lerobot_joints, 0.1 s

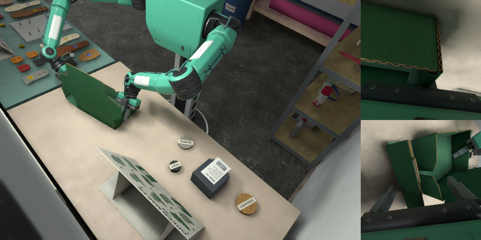R joints 77 68 -107 94 139 -53 -5, 521 -316 63, -4 74 -67, -2 67 74, 110. L joints 89 8 -124 109 47 -71 122, 505 -13 24, 48 3 -87, -6 100 0, 9. Torso joints 664. Base. Camera 1066 580 987, -58 -29 -76, -55 83 11
{"right_j1.pos": 77.1, "right_j2.pos": 67.6, "right_j3.pos": -106.7, "right_j4.pos": 94.5, "right_j5.pos": 138.9, "right_j6.pos": -52.8, "right_j7.pos": -5.4, "right_grip.pos": 100, "left_j1.pos": 89.4, "left_j2.pos": 7.6, "left_j3.pos": -124.5, "left_j4.pos": 109.4, "left_j5.pos": 47.4, "left_j6.pos": -70.9, "left_j7.pos": 122.0, "left_grip.pos": 8, "t1.pos": 663.8, "forward.pos": 0.0, "left.pos": 0.0, "turn_left.pos": 0.0}

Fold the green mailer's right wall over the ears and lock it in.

{"right_j1.pos": 78.0, "right_j2.pos": 67.2, "right_j3.pos": -106.5, "right_j4.pos": 96.8, "right_j5.pos": 137.5, "right_j6.pos": -51.4, "right_j7.pos": -2.3, "right_grip.pos": 100, "left_j1.pos": 88.9, "left_j2.pos": 7.3, "left_j3.pos": -124.9, "left_j4.pos": 109.0, "left_j5.pos": 46.6, "left_j6.pos": -71.1, "left_j7.pos": 122.4, "left_grip.pos": 6, "t1.pos": 663.5, "forward.pos": 0.1, "left.pos": 0.0, "turn_left.pos": 0.0}
